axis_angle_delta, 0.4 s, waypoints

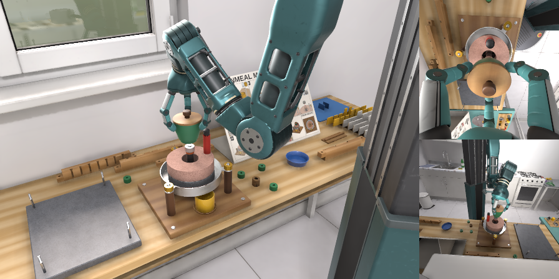R 342 -210 240, 0 0 -100, -22 98 0, 69, tips 0 -43 152, 36 21 152, -39 22 152. Base. Camera 140 552 633, 16 -85 -50, -98 -18 -2

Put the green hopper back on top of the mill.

position: 0.0 -0.1 -0.5; rotation: 0.01 0.00 1.00 0.5; gripper: 5.4; thumb: 0.0 1.8 -0.5; index: -2.0 -1.2 -0.7; middle: 2.2 -1.3 -0.7
base: 0.0 0.0 0.0
